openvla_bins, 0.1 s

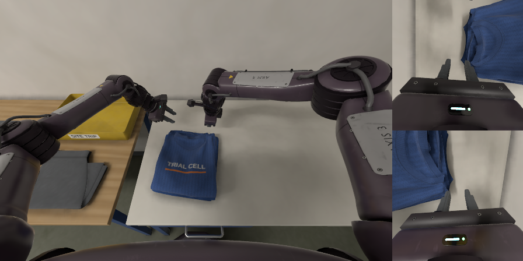R 65 -47 723, 1 32 95, 12 -94 32, 34. L -116 -65 737, 56 32 76, -12 94 -31, 34. Base. Head 0 50. Camera 1477, 0 -64 -77

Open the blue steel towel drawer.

128 128 128 128 128 128 79 128 128 128 128 128 128 78 127 128 128 128 128
